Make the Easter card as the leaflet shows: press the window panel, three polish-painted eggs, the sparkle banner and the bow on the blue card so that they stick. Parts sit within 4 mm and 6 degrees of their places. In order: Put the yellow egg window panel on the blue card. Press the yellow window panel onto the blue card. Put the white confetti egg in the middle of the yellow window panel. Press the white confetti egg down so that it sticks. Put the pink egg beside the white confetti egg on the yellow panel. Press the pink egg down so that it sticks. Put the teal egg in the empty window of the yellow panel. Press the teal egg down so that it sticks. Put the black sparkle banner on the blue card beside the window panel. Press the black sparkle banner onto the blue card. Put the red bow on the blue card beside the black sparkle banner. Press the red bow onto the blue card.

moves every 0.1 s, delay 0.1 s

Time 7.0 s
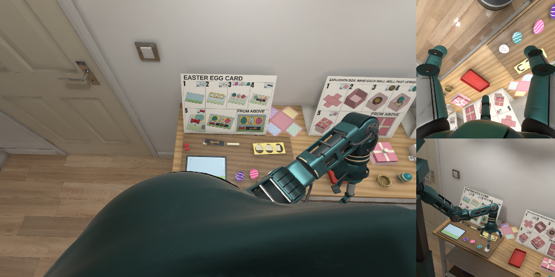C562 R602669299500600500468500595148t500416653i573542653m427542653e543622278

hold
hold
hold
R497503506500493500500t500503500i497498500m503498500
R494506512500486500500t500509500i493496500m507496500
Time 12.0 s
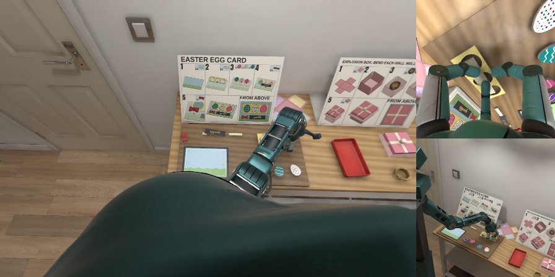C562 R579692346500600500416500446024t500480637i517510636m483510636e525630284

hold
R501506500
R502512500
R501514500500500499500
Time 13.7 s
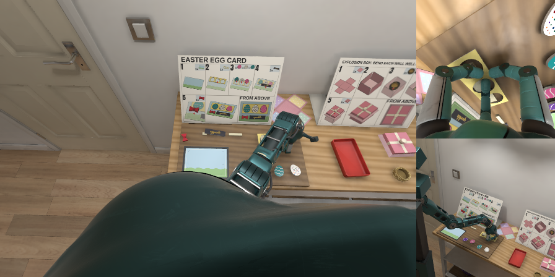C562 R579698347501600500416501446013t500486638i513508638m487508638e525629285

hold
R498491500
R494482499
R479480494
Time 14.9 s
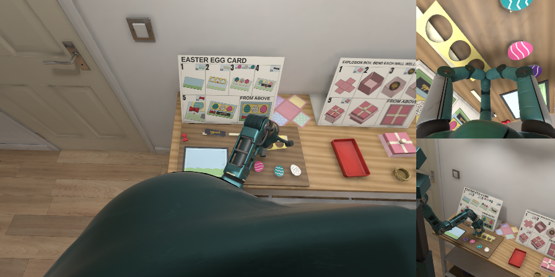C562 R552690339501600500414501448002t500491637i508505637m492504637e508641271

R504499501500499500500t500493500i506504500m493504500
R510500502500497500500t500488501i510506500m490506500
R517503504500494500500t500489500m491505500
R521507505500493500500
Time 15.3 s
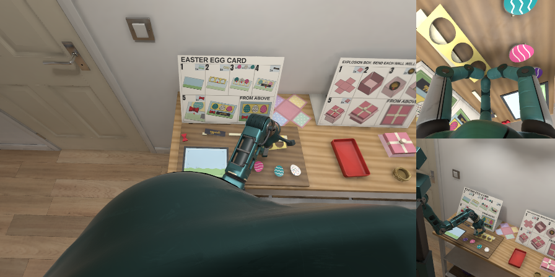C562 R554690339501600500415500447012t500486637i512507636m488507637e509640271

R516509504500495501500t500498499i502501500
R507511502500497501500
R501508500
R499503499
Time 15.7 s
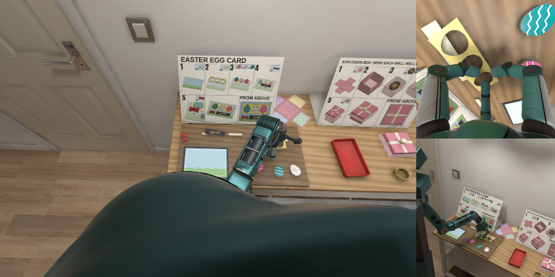C562 R560694340499600499420499440024t500479637i517510637m482510637e512639273

hold
hold
R500506500506500499500
R500511499512499499500
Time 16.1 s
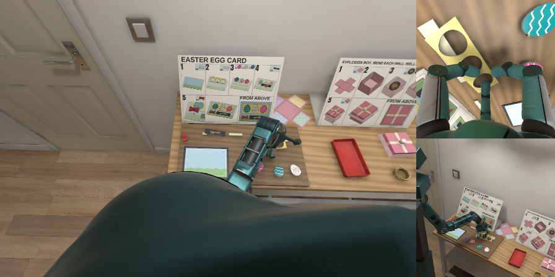C562 R560694341500600501420501440024t500479636i517510637m482510637e512640272

R500511498511500499500
R499509499508500499500
R499506500
R500503500
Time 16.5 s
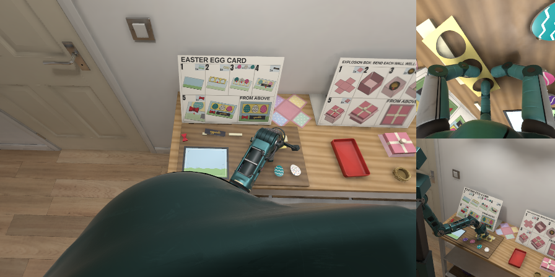C562 R560699341501599515420510440024t500479636i517510637m482510637e509642266

hold
Rt500504500i497498500m503498500
Rt500506500i496498500m505497500
Ri496498500
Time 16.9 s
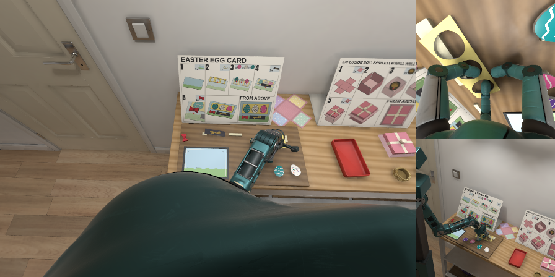C562 R560699340501599515420510440021t500481637i516509637m483510637e509642266

Rt500504500i496497500m505497499
Rt500504500i496497500m505497499
Rt500499500i499500500m501500500
Rt500501498i497498497m504498497
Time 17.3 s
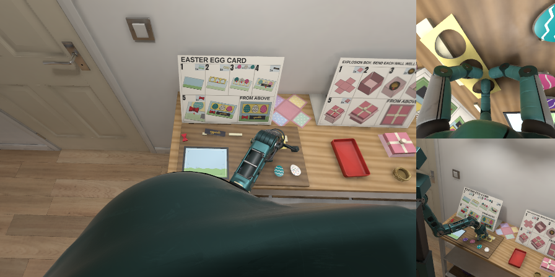C562 R560699341501599515420510440013t500486637i513508638m487507638e509642266

Rt500502497i495497496m505497496
hold
hold
R499492500
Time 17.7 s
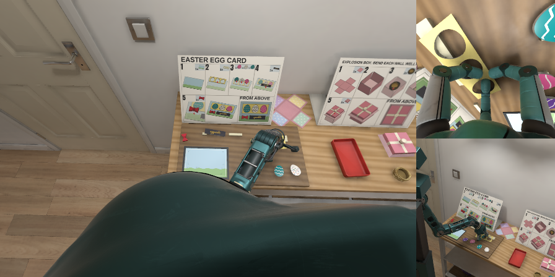C562 R560699340501599515420510440013t500485636i513508637m487507637e509642266

R497483499
R485478497499501500500
R470480494498502501500
R459487491497503501500
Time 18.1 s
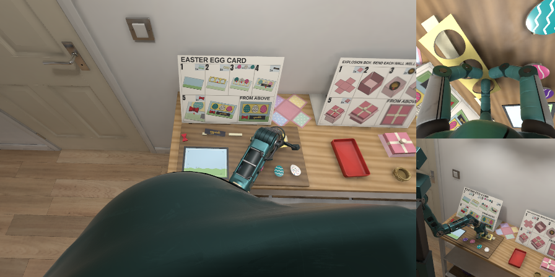C562 R555692340501599514420509441013t500485636i513508637m487507637e506643263

R453494490497503501500
R451499490497502501500
R452501490497502501500
R451501490497503501500
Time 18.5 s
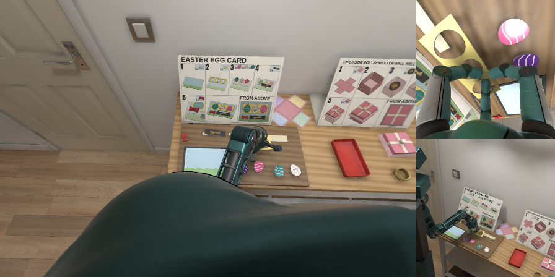C562 R538690336501599511418507444013t500485636i513508637m487507637e500645258

R451500490497503501500
R451500490496503501500
R452501490496503501500
R452502490497503501500
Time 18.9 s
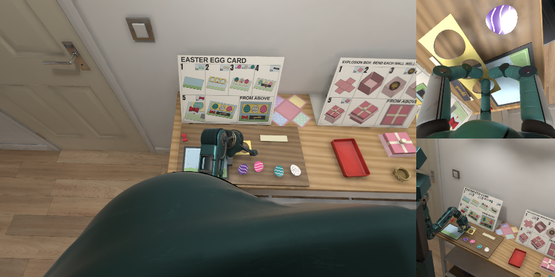C562 R516690331501600506415504447013t500485636i513508637m487507637e495646253

R453503490497502501500
R458509491497502501500
R465515493497502501500
R479517496497502501500
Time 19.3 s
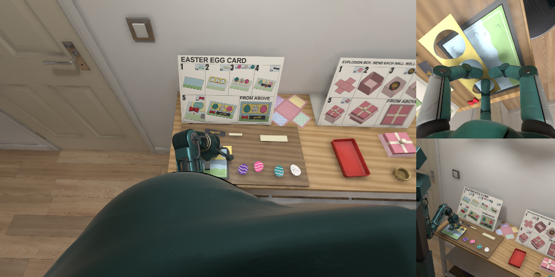C562 R496692326501600503413502451013t500485636i513508637m487507637e493646252

R493516499
R499510500
hold
hold
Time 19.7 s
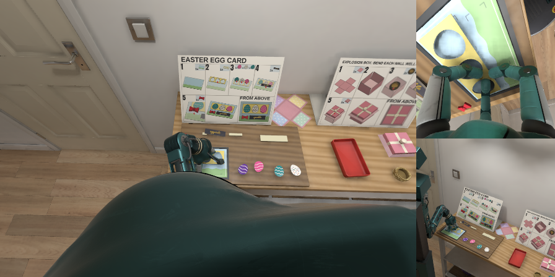C562 R491698325501600500412500452013t500485636i513508637m487507637e492645253

hold
R499501501
R499503501
R499504501
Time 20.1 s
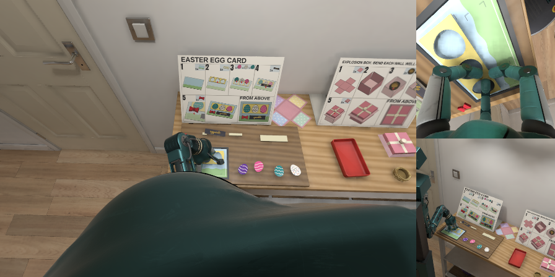C562 R491699325500600500412500452013t500485636i513508637m487507637e492645253

R499504501t500502499i497498497m504498497
Rt500501500i499499499m501499499
R500501500t500499500i501500500m499500500
Rt500498500i501501500m499501500
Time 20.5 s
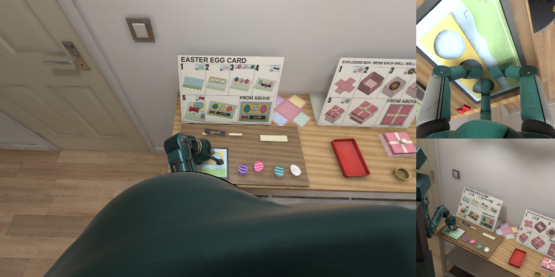C562 R490700326500600500412500452014t500485636i513508637m487507637e492645254

Rt500497500i502501500m498501500
Rt500497500i503502500m497502500
Ri503502500m497502500
hold
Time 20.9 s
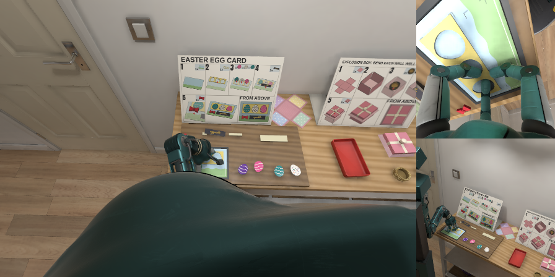C562 R490700326500600500412500452020t500482636i516509637m485509637e492645253

Rt500499500
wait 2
R500497500
R500494501
R500495505
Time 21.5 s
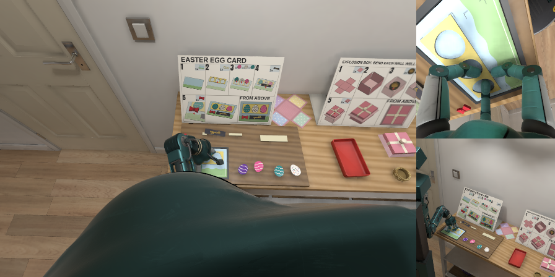C562 R490699325500600500412500452022t500481636i517510637m484509637e492645253

R500497509
R500499511
R500501511
R500502508
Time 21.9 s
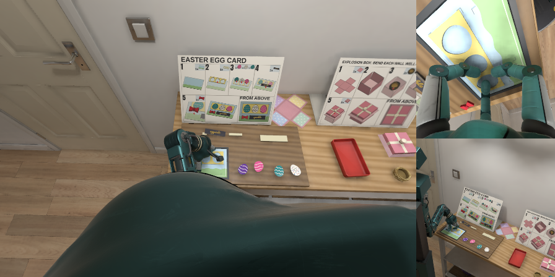C562 R490698329500600500412500452022t500481636i517510637m484509637e491645257

R501503502
R500505500
R500507499
hold
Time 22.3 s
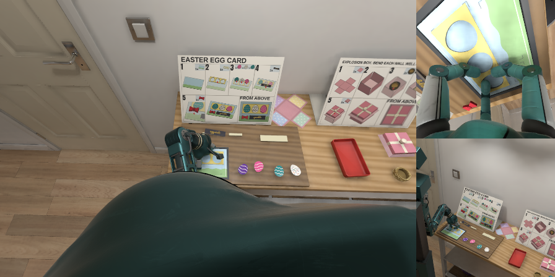C562 R490700331500600500412500452022t500481636i517510636m484509637e491645258

hold
R500503501
Ri501501503
hold
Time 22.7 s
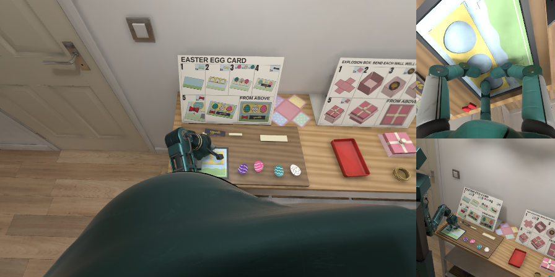C562 R490700331500600500412500452022t500481636i516509634m484510637e491645259

hold
R500493501t500494500i507504504m495503500
R503484500501501500500t500489500i513508504m490506500
R516478498500502500500t500489501i511506501
R530477495500503500500t500494500i505503499
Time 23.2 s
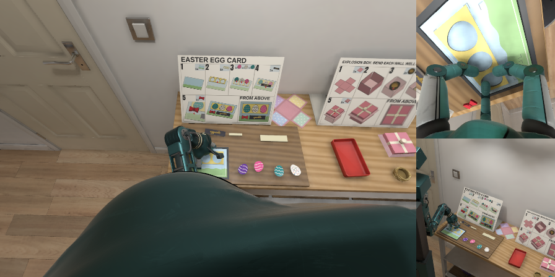C562 R491696330500600500412500453032t500476636i522513638m480512637e491645258

R541484493500504500500
R548493492500505500500i499500499
R551498493500506500500
R551499493500506499500
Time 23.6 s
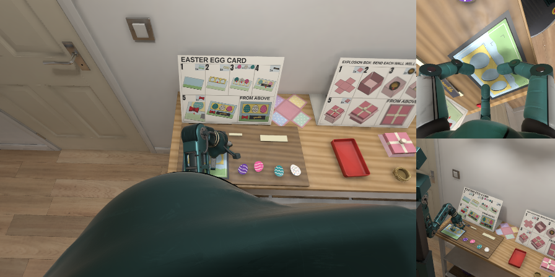C562 R507690328500600500409500458045t500469636i527516637m474515637e494645256

R550500493500505499500
R550500492500505499500
R551500492500505499500
R551500492500505499500
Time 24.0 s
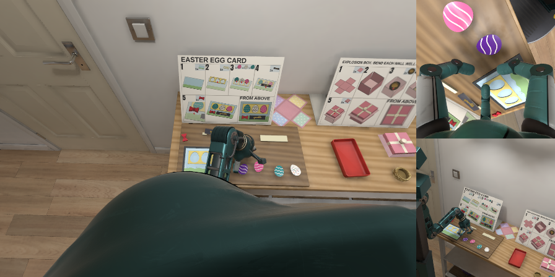C562 R533689324499600500406499467045t500469636i527515637m474515637e499645256

R550500493500505499500
R550500493500505499500
R550499493500505499500
R551499492500505499500
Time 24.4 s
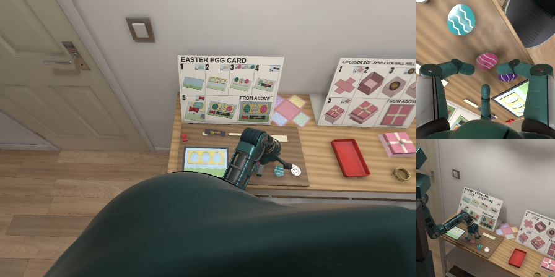C562 R555689321500600500404500474045t500469636i527515637m474515637e506644261

R551500492500505499500
R550500492500505499500
R547501493500505499500
R541504494500505499500
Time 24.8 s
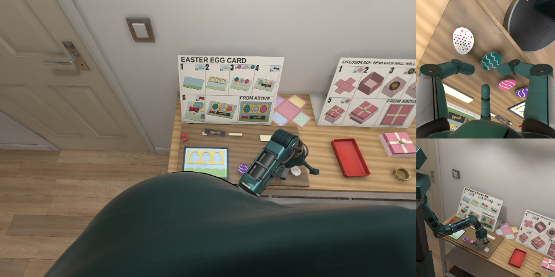C562 R577689317500600500402500481045t500469636i527515637m474515637e517640267

R527507496
R515509498
R505507499500501499500
R501502499
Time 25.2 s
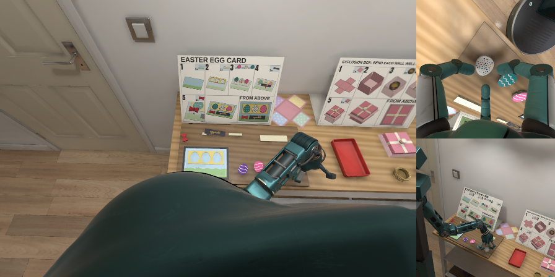C562 R588693316500600500401500485045t500469636i527515637m474515637e522638269

hold
hold
R499505500
R499510500
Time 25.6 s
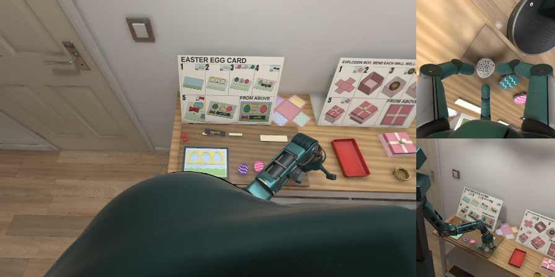C562 R588693316500600500401500486045t500469636i527515637m474515637e522638268

R499511499500500501500
R500509500
R500505500
hold
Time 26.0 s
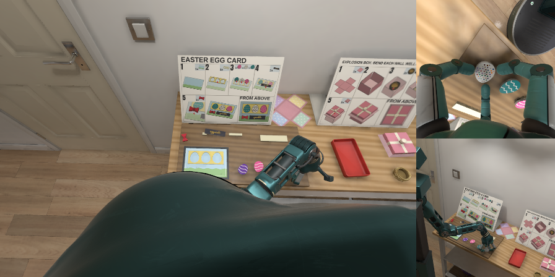C562 R588697316500600500401500485045t500469636i527515637m474515637e522638268

hold
Rt500504500i497498500m503498500
Rt500509500i492495500m508496500
Rt500501500i498499499m501499499
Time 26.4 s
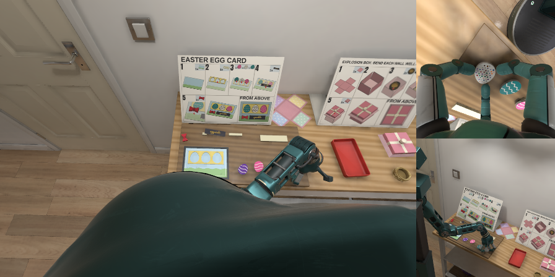C562 R587698316500600500401500485038t500473636i524514637m476514637e522638268

Rt500502499i496498498m504498498
Rt500502498
hold
hold
R498490500
